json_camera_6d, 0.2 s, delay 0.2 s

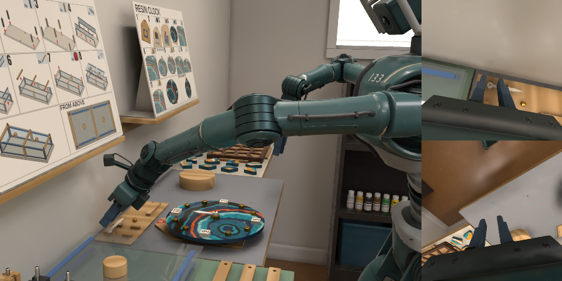R 214 32 1416, -18 93 31, -51 18 -84, 24. L -249 190 1088, -61 73 31, 23 -21 95, 25. Base. Camera 482, 2 -97 -22
{"right": {"position": [0.214, 0.032, 1.416], "rotation": [0.842, 0.314, -0.439, -0.508, 0.183, -0.842], "gripper": 0.024}, "left": {"position": [-0.249, 0.190, 1.088], "rotation": [-0.761, -0.648, 0.044, 0.234, -0.211, 0.949], "gripper": 0.025}, "base": [0.000, 0.000, 0.000]}

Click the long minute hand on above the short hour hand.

{"right": {"position": [0.215, 0.032, 1.416], "rotation": [0.842, 0.314, -0.439, -0.508, 0.183, -0.842], "gripper": 0.024}, "left": {"position": [-0.249, 0.200, 1.091], "rotation": [-0.760, -0.648, 0.042, 0.233, -0.212, 0.949], "gripper": 0.025}, "base": [0.000, 0.000, 0.000]}
